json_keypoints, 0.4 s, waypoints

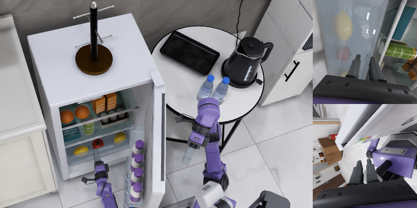R 241 -91 848, 0 70 -71, 2 -71 -70, 14. L 682 -220 207, 62 -79 -4, 2 -3 100, 26. Camera 264 594 2305, 10 -50 -86, -91 -39 12
{"right": {"points": [240.7, -175.1, 933.2, 241.0, -78.8, 859.6, 241.7, -102.9, 835.8]}, "left": {"points": [608.2, -125.6, 211.0, 682.8, -220.5, 229.8, 681.8, -219.3, 183.7]}}

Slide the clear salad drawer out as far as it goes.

{"right": {"points": [240.8, -175.2, 933.1, 241.0, -78.9, 859.5, 241.7, -103.0, 835.7]}, "left": {"points": [608.4, -125.9, 210.0, 682.8, -220.4, 215.7, 682.4, -219.8, 195.6]}}
